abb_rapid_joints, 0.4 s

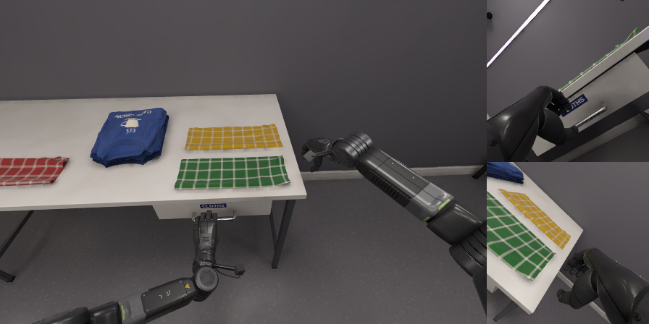R joints 48 43 -52 86 40 -50 28, 603 -258 944, 17 3 -99, 97 17 17, 40, tips 15 20 124, 21 75 125, 4 74 125, -13 75 122, -27 77 110. L joints 24 20 -78 73 -66 -61 118, 487 80 765, 71 0 -70, -70 0 -71, 34, tips 15 -22 124, 21 -71 125, 4 -71 125, -12 -72 122, -28 -74 109. Torso joints 389. Base. Head -3 45. Camera 73 -5 1484, 71 -4 -70, -5 -100 0
T_ROB_R: MoveAbsJ [47.5,43.4,-51.5,85.7,40.0,-50.2,27.7], vmax, fine, tool0;
T_ROB_R: g_MoveTo 39.9;
T_ROB_R: Set_thumb [14.7,19.6,124.3];
T_ROB_R: Set_index [21.2,74.6,125.2];
T_ROB_R: Set_middle [3.6,74.4,125.3];
T_ROB_R: Set_ring [-12.8,74.9,121.8];
T_ROB_R: Set_little [-27.3,76.8,109.5];
T_ROB_L: MoveAbsJ [23.5,20.2,-77.6,73.1,-65.7,-61.0,117.7], vmax, fine, tool0;
T_ROB_L: g_MoveTo 33.7;
T_ROB_L: Set_thumb [15.1,-22.5,124.3];
T_ROB_L: Set_index [21.2,-71.4,125.1];
T_ROB_L: Set_middle [4.0,-70.9,125.3];
T_ROB_L: Set_ring [-12.5,-72.1,121.6];
T_ROB_L: Set_little [-27.9,-74.4,109.0];
Set_torso [389.1];
Set_base [0.0,0.0,0.0];
Set_head [-2.9,44.7];

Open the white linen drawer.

T_ROB_R: g_MoveTo 39.7;
T_ROB_R: Set_thumb [14.9,19.6,124.3];
T_ROB_R: Set_index [21.2,74.1,125.1];
T_ROB_R: Set_middle [3.7,73.8,125.2];
T_ROB_R: Set_ring [-12.8,75.0,121.8];
T_ROB_R: Set_little [-27.3,77.0,109.5];
T_ROB_L: MoveAbsJ [24.7,15.6,-78.0,63.3,-68.1,-59.0,122.9], vmax, fine, tool0;
T_ROB_L: g_MoveTo 33.5;
T_ROB_L: Set_thumb [15.3,-22.4,124.3];
T_ROB_L: Set_index [21.2,-71.7,125.3];
T_ROB_L: Set_middle [4.0,-70.7,125.3];
T_ROB_L: Set_ring [-12.5,-72.4,121.7];
T_ROB_L: Set_little [-27.9,-74.3,109.0];
